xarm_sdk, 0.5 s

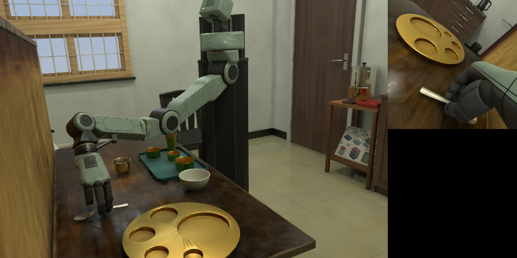R 733 -362 745, 0 0 -100, 84 54 0, 6, tips 20 44 149, 31 68 150, 8 69 149, -13 50 72. Base. Camera 1510 14 1185, -96 -11 -25, -10 99 -5
arm.set_servo_cartesian([733.0, -362.0, 744.6, 179.7, 0.0, 122.4])
arm.set_gripper_position(42)
arm.move_thumb(19.5, 43.6, 148.7)
arm.move_index(30.6, 67.8, 149.9)
arm.move_middle(8.3, 69.1, 149.4)
arm.move_ring(-13.2, 49.9, 71.9)
base.move(0.0, 0.0, 0.0)

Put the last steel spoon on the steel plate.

arm.set_servo_cartesian([733.0, -362.2, 804.4, 179.7, 0.0, 122.4])
arm.set_gripper_position(0)
arm.move_thumb(19.6, 47.9, 147.3)
arm.move_index(30.6, 65.6, 149.4)
arm.move_middle(8.2, 67.5, 148.7)
arm.move_ring(-13.1, 49.4, 72.3)
